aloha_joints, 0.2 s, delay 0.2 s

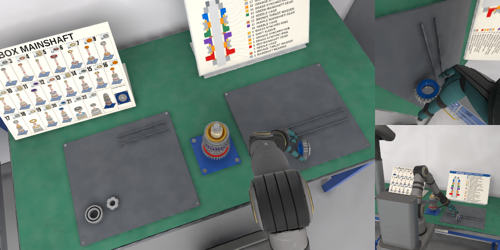R joints -11 29 -25 124 -76 33 52, 391 -218 53, -46 -67 -59, 89 -31 -33, 60, tips 13 -10 103, 13 88 104, 5 37 62. Torso joints 507. Base. Camera 151 165 983, 41 -9 -91, -31 -95 -5
[-0.198, 0.507, -0.434, 2.160, -1.329, 0.573, 0.916, 0.74, 0.013, -0.010, 0.103, 0.013, 0.088, 0.104, 0.005, 0.037, 0.062, 0.507, 0.000, 0.000, 0.000]

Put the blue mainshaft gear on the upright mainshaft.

[-0.190, 0.522, -0.436, 2.161, -1.354, 0.559, 0.938, 0.68, 0.013, -0.008, 0.104, 0.013, 0.085, 0.105, 0.005, 0.036, 0.062, 0.507, 0.000, 0.000, 0.000]
